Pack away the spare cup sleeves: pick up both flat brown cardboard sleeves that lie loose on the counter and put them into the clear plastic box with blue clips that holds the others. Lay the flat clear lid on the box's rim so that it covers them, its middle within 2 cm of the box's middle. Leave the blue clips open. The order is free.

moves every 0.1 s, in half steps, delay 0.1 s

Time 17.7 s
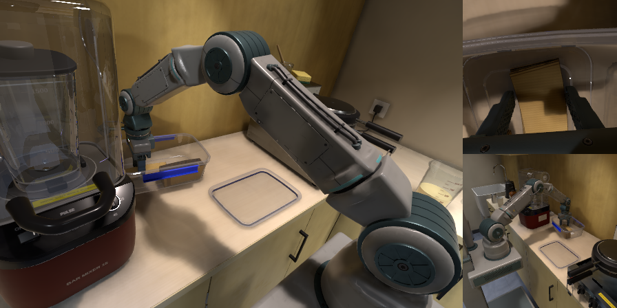C531 R446626410500600500451500587072e506523362

hold
R500486500
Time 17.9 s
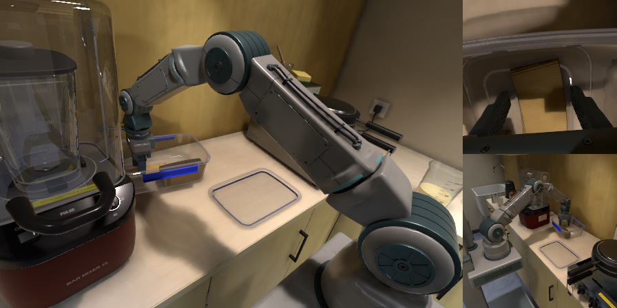C531 R446626410500600500451500587072e506523362

R500458500e503480486
R500426500500502500500
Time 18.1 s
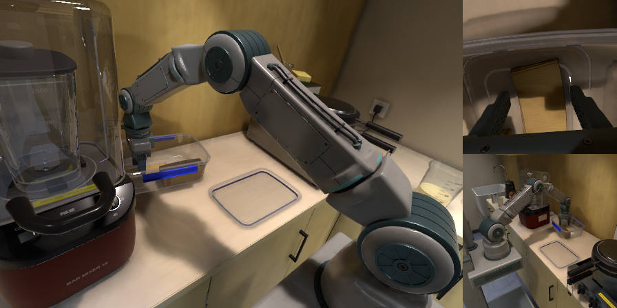C531 R446623410500600500451500587072e506521361

R500404498498506500500
R506396499494516503500
